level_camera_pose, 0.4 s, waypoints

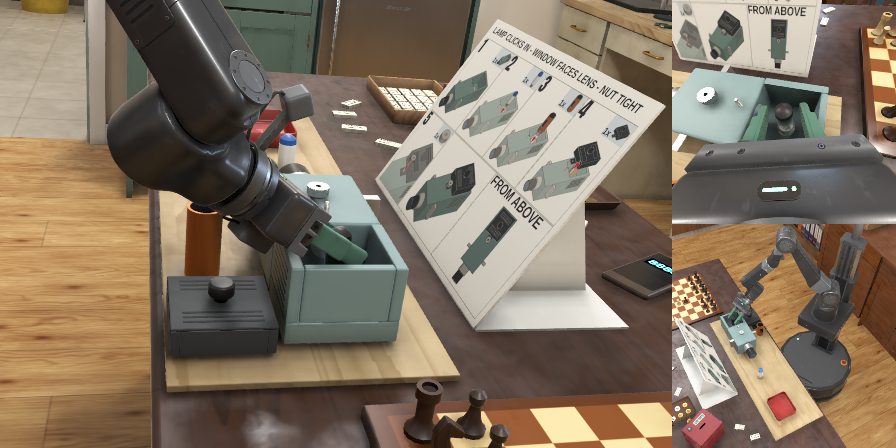R 44 345 701, 71 57 41, 49 0 -87, 44. Base. Camera 443, 5 42 91, 99 -12 0
R511586425571557541549500413044 B500500500

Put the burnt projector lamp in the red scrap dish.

R511586425571557541550500413013
